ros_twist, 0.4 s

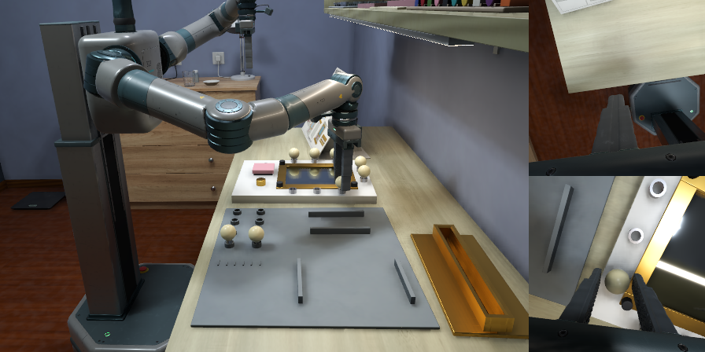R 699 -273 55, 0 0 -100, -23 97 0, 47. L 403 339 301, 0 0 -100, 0 -100 0, 0. Base. Camera 557 -1406 512, -6 93 -36, 100 5 -3

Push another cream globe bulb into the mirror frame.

right_twist: {linear: {x: -0.082, y: -0.095, z: 0.113}, angular: {x: 0.00, y: 0.00, z: -0.19}}
right_gripper: {position: 0.047}
left_twist: {linear: {x: 0.000, y: 0.001, z: 0.000}, angular: {x: 0.00, y: 0.00, z: 0.00}}
left_gripper: {position: 0.000}
cmd_vel: {linear: {x: 0.000, y: 0.000}, angular: {z: 0.000}}
